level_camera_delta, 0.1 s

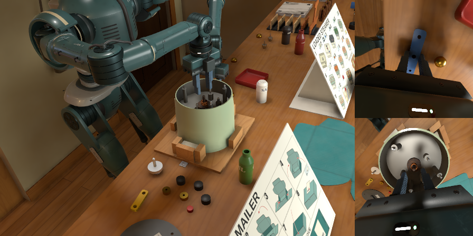R 27 570 914, 0 100 0, 81 0 59, 36. L 82 760 1195, 0 100 1, 86 1 -51, 25. Base. Camera 761, -6 60 80, 100 10 0

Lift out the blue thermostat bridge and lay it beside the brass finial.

R501532499 L500500500500500500475
